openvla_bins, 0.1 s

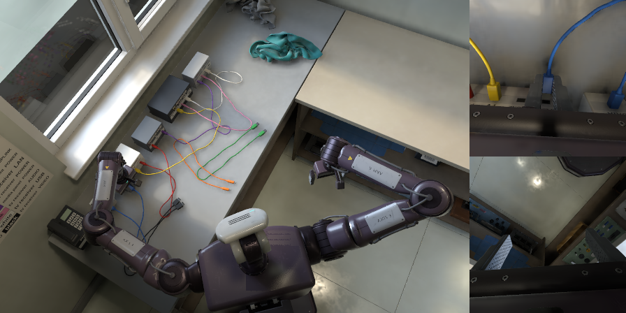R 338 76 1405, 8 43 90, -97 24 -2, 110. L -446 134 1657, 7 41 91, -49 81 -33, 14. Base. Camera 1561, -8 -42 -90

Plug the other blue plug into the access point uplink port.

128 128 128 128 128 128 255 126 127 128 128 128 128 0 128 128 128
